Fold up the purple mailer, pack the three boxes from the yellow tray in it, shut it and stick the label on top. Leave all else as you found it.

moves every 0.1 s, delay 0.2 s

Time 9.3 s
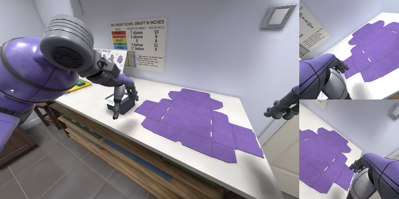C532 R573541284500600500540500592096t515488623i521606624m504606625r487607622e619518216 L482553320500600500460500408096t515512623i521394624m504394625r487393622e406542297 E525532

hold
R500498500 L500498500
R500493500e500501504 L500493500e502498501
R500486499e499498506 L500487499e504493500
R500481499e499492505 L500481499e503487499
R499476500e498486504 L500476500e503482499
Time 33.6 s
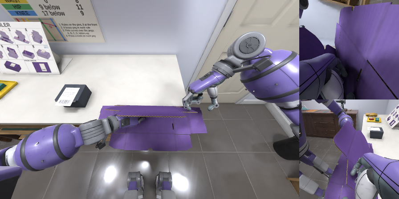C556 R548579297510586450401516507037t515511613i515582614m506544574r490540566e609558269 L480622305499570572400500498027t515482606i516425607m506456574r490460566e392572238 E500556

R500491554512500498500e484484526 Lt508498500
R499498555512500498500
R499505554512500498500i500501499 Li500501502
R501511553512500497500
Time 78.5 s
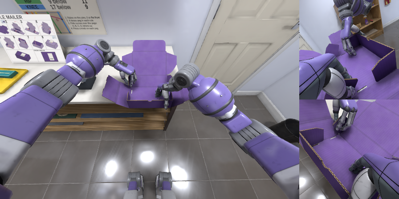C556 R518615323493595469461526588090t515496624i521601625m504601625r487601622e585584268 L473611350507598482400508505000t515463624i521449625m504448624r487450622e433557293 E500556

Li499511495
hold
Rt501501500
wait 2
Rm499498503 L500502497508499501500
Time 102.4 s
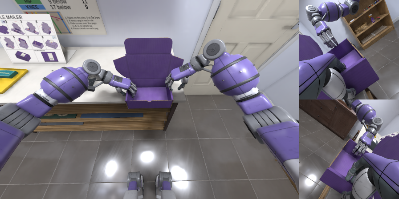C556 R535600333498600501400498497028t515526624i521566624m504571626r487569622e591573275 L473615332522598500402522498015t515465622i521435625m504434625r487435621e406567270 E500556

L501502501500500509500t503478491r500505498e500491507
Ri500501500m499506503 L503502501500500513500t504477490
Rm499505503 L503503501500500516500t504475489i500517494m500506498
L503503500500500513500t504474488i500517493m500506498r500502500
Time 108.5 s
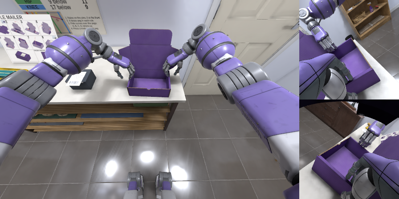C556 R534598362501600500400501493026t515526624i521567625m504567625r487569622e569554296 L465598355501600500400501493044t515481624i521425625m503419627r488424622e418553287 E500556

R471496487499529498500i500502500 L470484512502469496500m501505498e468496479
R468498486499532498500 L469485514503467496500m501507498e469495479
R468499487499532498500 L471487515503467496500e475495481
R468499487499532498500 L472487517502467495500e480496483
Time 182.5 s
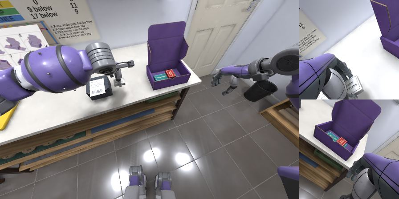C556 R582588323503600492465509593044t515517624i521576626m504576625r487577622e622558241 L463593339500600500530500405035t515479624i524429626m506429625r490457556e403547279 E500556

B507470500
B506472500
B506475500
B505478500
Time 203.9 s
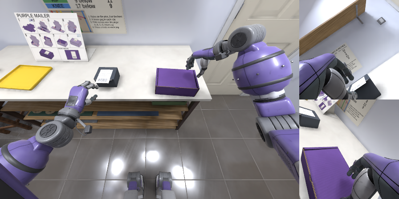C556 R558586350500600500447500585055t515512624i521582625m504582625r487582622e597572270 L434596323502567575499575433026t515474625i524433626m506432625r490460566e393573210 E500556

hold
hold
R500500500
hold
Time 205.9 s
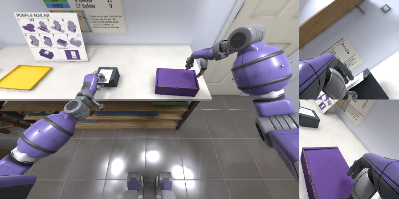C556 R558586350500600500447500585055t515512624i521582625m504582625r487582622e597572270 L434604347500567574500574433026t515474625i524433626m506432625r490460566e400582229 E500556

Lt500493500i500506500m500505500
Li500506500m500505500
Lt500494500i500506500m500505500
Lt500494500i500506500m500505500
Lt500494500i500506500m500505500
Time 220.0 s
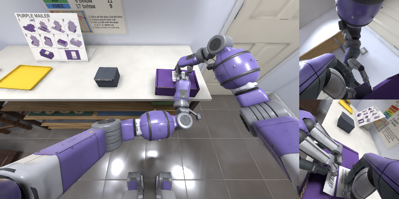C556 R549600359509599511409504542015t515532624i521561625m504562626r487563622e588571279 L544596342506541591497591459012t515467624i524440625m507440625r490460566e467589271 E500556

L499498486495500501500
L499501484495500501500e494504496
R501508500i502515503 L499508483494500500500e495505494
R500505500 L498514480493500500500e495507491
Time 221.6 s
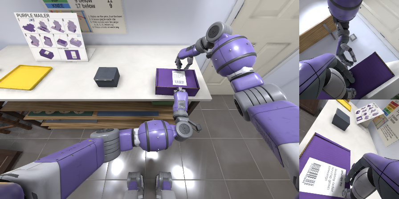C556 R550596369512599509409507542015t515532624i521562625m504562626r487563622e582563288 L543613332506562579495579439012t515467624i524440625m507440625r490460566e465594263 E500556

R500500500
hold
hold
L500500500
Lm501499500
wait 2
R500508500
R499515500
R499516500
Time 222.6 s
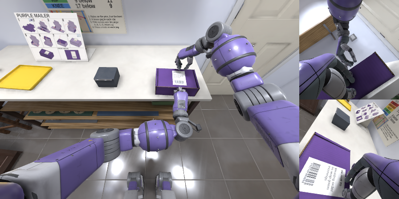C556 R550596369512599510409507542015t515532624i521562625m504562626r487563622e582563287 L543613332506562579495579439012t515467624i524440625m507440625r490460566e465594263 E500556

R500511500
R501508499
R502508498 L500501500m500501500
R502508492i500503501
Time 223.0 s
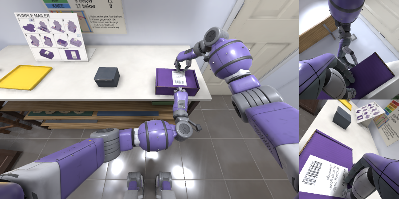C556 R549600369511599510409506542014t515532624i521560624m504562626r487563622e581565287 L543613332506562579495579439013t515467624i524440625m507439625r490460566e465594264 E500556

R501508486i500504501 L500500500
R500509482i501504502
R500509481i501505502
R500508480
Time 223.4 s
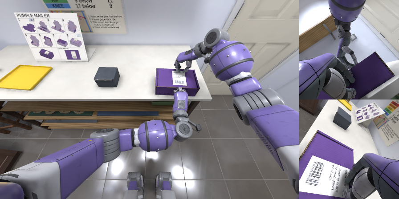C556 R549600365511599511409506542014t515532624i520559624m504562626r487563622e584567284 L543613332506562579495579439012t515467624i524440625m507440625r490460566e465594264 E500556

R500509480i501506502
R499509480
R499509480i502506502
R499509480i502506502
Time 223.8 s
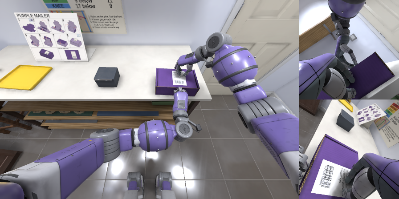C556 R549600358511599511409506542014t515532624i520560625m504562626r487563622e588571279 L543613332506562579495579438012t515467624i524440625m507440625r490460566e465594264 E500556

R500509480
R500509480i502506502
R500510479
R499510480
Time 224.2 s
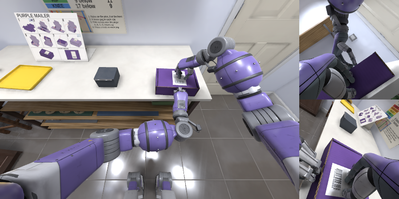C556 R548600352511599511409505542015t515532624i521561625m504562626r487563622e592573274 L543613332506562579495579439012t515467624i524440625m507440625r490460566e465594264 E500556

R499510481
R500510486
hold
Ri501505501
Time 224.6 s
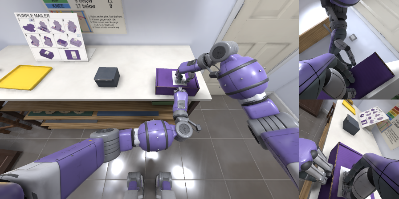C556 R548600345511599512409505542015t515532624i521562626m504562626r487563622e595575270 L543613332506562579495579439012t515467624i524440625m507440625r490460566e465594264 E500556

hold
R501508497t500497501i501508501m500503500r500503500 L500499500t500503500i500496500m500496500
R501500497t500492500i501515500m500508499r500508500 L500489494t500509500i500491500m500491500
R502490498t500486500i501522499m500513499r500512500 L499478490t500514500i500486500m500486500e494499503
R509482501499502500500t500488500i501523499m500512500r500512500 L497465492t500513500i500487500m500487500e492496507
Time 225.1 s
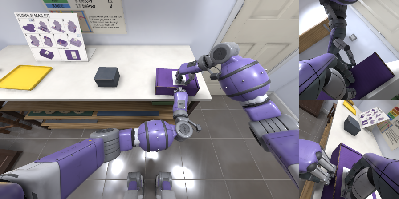C556 R548600345511599511409506542018t515530625i521563625m504564626r487564622e595575269 L543612331506562579495579439015t515468624i524438625m507438625r490460566e465594263 E500556

R519479505499506501500i499506500 L492458499500501500500e488494511
R532483507498509503500i499495500 L478466509499504500500e472493513
R541486509498512504500 L464478516497507501500
R546487510498513504500i500495500 L453486521497509501500
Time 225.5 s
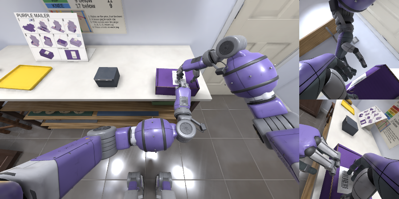C556 R553594345511599508412506546048t515518625i522584625m504577625r487577622e598571270 L541597329507562578495578438043t515482624i524424625m507424625r490460566e458592267 E500556

R545488510498513504500 L451489522497509501500
R545487510498513504500 L449490523497509501500e436477507
R546487510498513504500 L449490522497510500500e436471504
R546487510498513504500 L448490523497510500500
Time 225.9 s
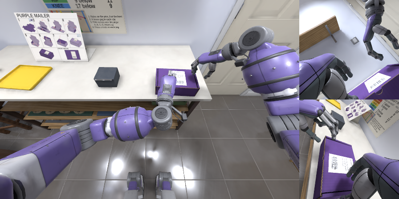C556 R572588349506600504421502562045t515517625i521577625m504577625r487578622e604566269 L522592337515566574486575436045t515483624i524423625m507423625r490460566e433586271 E500556

R543488509498513504500 L448491522497510501500
R528492505 L448490523497509501500
R510497502500503500500 L453491521497509501500
L469494514
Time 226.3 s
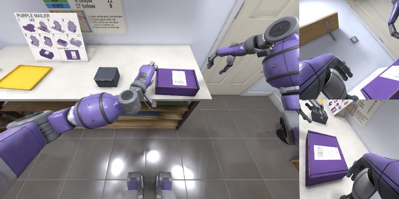C556 R591583353499600500434500575045t515517625i521577625m504577625r487578622e606561269 L498587347526569567474572436045t515483624i524423625m507423625r490460566e409571269 E500556

L488498505499502500500
hold
L501500500
hold
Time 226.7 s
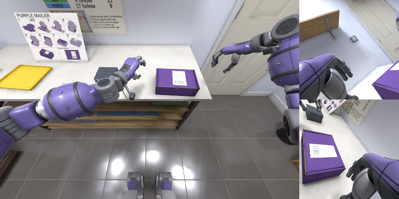C556 R591583354500600500435500576045t515517625i521577625m504577625r487578622e606561269 L490585350529571565471571436045t515483624i524423625m507423625r490460566e402565267 E500556

hold
L501501500
hold
L501501500
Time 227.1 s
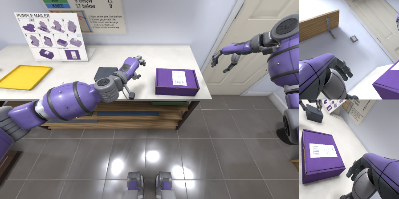C556 R591583354500600500435500576045t515517625i521577625m504577625r487578622e606561269 L490586350529571565471571436045t515483624i524423625m507423625r490460566e403565267 E500556

hold
hold
hold
hold
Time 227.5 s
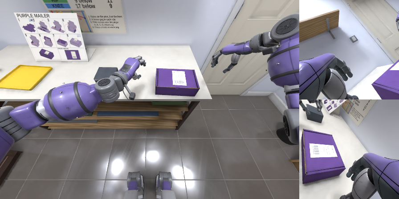C556 R591583354500600500435500576045t515517625i521577625m504577625r487578622e606561269 L490586350529571565471571436045t515483624i524423625m507423625r490460566e403566267 E500556

hold
hold
hold
hold
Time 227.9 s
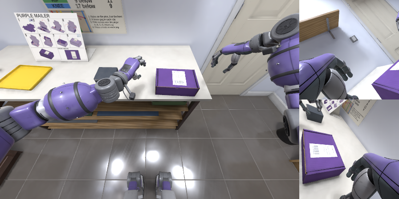C556 R591583354500600500435500576045t515517625i521577625m504577625r487578622e606561269 L490586350529571565471571436045t515483624i524423625m507423625r490460566e403566267 E500556

hold
hold
hold
hold
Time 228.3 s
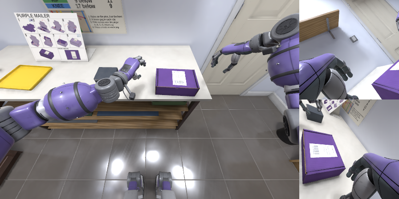C556 R591583354500600500435500576045t515517625i521577625m504577625r487578622e606561269 L490586350529571565471571436045t515483624i524423625m507423625r490460566e403566267 E500556

done
